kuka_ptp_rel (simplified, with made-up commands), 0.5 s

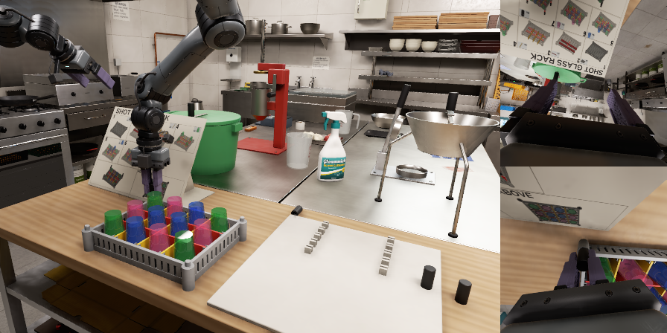R joints 60 -7 -119 64 -55 -18 -26, 346 58 930, 1 0 -100, 18 -98 0, 20. L joints -29 56 -2 137 -12 -53 66, 423 309 1215, 77 0 -64, 0 100 0, 94. Torso joints 716. Base. Camera -406 -550 1307, 88 36 -31, 38 -92 3

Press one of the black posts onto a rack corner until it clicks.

R: PTP_REL {A1 -0.07, A2 -0.08, A3 -0.01, A4 -0.11, A5 -0.16, A6 -0.02, A7 0.03}
R: GRIP(38.4)
L: PTP_REL {A1 -0.08, A2 -0.09, A3 -0.14, A4 -0.06, A5 0.34, A6 0.05, A7 -0.34}
